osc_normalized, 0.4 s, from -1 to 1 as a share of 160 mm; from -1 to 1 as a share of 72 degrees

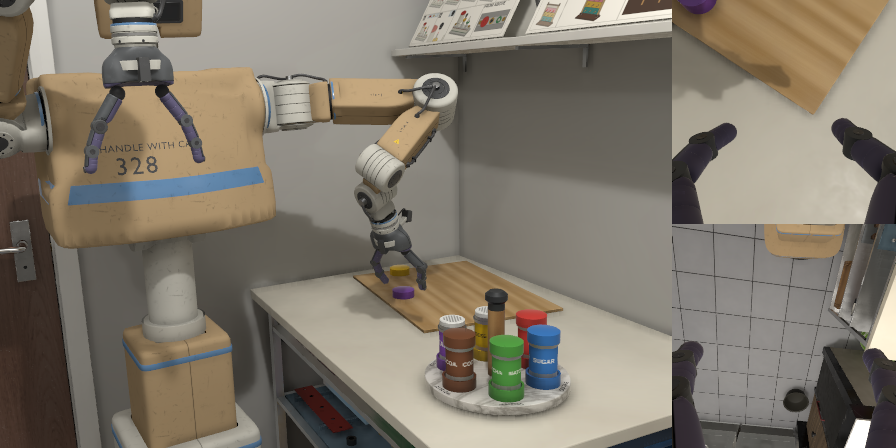R 394 -113 468, 0 0 -100, 0 100 0, 126, tips 0 -74 146, 0 74 147. L 123 480 120, -18 37 -91, 91 42 -1, 78, tips 0 47 146, 0 -47 147. Base. Camera 1365 -341 568, -86 46 -21, 48 88 -4

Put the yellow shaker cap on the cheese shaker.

[-0.002, 0.001, 0.000, 0.000, 0.000, 0.000, -1.00, 0.000, 0.000, 0.000, 0.000, 0.000, 0.000, -0.474, 0.298, -0.060, 0.028, 0.012, 0.091, -0.23, 0.000, 0.000, 0.000, 0.000, 0.000, 0.000, 0.000, 0.000, 0.000]
